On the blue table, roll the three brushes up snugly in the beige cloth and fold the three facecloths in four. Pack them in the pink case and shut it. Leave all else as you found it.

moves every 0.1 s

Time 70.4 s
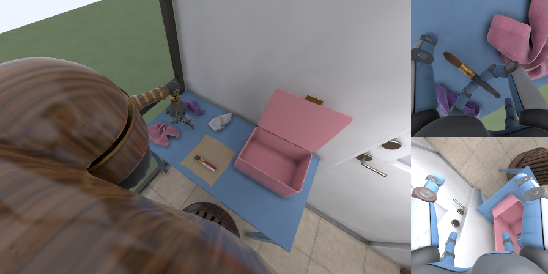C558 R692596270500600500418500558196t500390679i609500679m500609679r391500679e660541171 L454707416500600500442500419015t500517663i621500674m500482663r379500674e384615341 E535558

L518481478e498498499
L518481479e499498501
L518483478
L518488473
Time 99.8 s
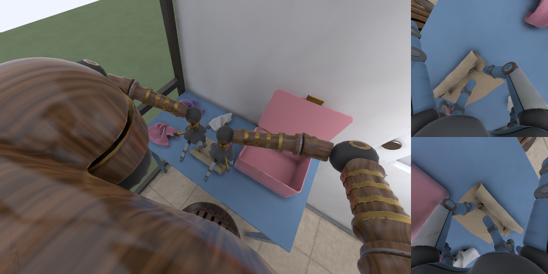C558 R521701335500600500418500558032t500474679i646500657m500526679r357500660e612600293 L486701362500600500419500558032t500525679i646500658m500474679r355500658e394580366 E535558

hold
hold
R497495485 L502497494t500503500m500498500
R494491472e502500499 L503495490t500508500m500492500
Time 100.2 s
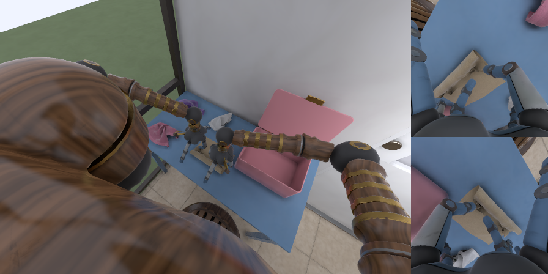C558 R520700330500600500418500558032t500474679i646500657m500526679r357500660e613601293 L486701361500600500418500558035t500527679i646500658m500473679r355500658e394580365 E535558

R493490468 L504495489t500513500m500487500
R493490469 L504495489t500516500m500484500
R493490469 L504495489t500512500m500487500
R493490469 L504496489
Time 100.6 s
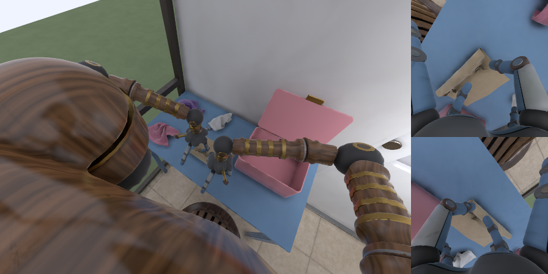C558 R517696319500600500418500558032t500474679i646500657m500526679r357500660e615601292 L488699357500600500419500558066t500543679i646500658m500458679r355500658e395581366 E535558

R494490469500499500500e500501499 L504496489
R497491470500498500500e503499498 L505496489
R510493472502495502500e518497488 L508498487
R524495474504492505500e534494476 L512500484
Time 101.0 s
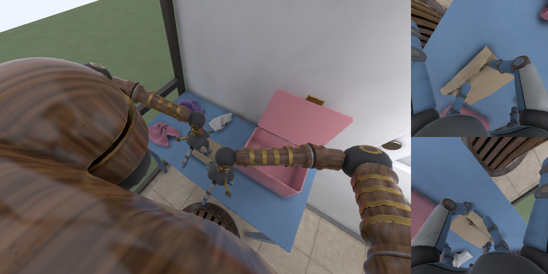C558 R519693305498600503415496553032t500474679i646500657m500526679r357500660e619600289 L491699352500600500418500558072t500546679i646500658m500454679r355500658e398583367 E535558

R531496474505490506500 L514501483
R531496474506489506500 L514501484
R529496475505489506500r498500498 L513501484
R530496475505490505500e538483463 L512501484
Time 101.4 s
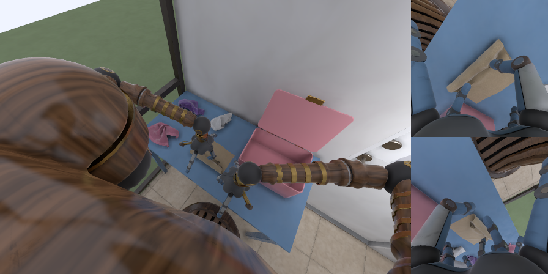C558 R531692295487599510408484536032t500474679i646500657m500526679r361505663e637595274 L496700345500600500418500558072t500546679i646500658m500454679r355500658e402589369 E535558

R532497475506492505500r495495496e537481459 L512501484
R532497477506493505500r493495494e536482455 L513501485
R527498483506491504500r491494492 L510502489
R521500490507491503500r490493491 L505503493
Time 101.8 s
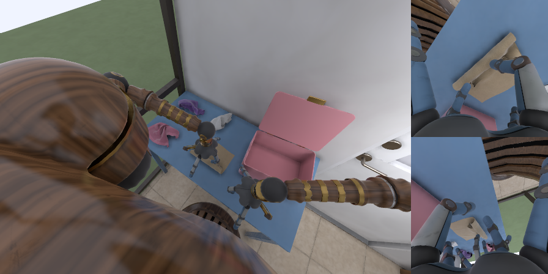C558 R541691286477596515405475516032t500474679i646500657m500526679r362505664e651586259 L501702340500600500418500558072t500546679i646500658m500454679r355500658e407595370 E535558

R516501496507490502500r490493491 L501503498
R513501499508489502500r489492489 L500503500
R512501500508489502500r489493489 L500503499
R512502499508489502500r490495490 L500503498
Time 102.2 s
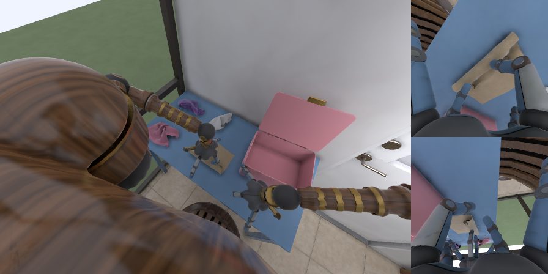C558 R546692285471593521404471495032t500474679i646500657m500526679r357497660e656579251 L501704340500600500419500558072t500546679i646500658m500454679r355500658e408596370 E535558

R512503498508488502500r490498490 L500503499
R510502497507488502500r491501491 L500502499
R506500498504493501500r496504496 L500501498
Rr499504499
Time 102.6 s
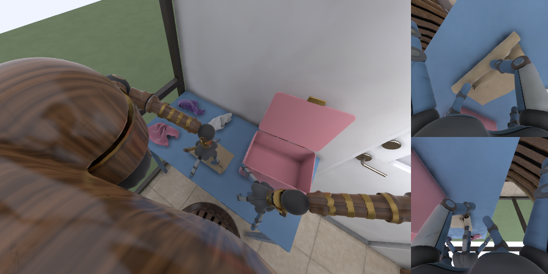C558 R549693285466591524407470479032t500474679i646500657m500526679r353498657e659574246 L500705340500600500419500558072t500546679i646500658m500454679r355500658e408597370 E535558

R500499500501500500500
Rr499501499
R500499499500500500500 L500498499
hold
hold
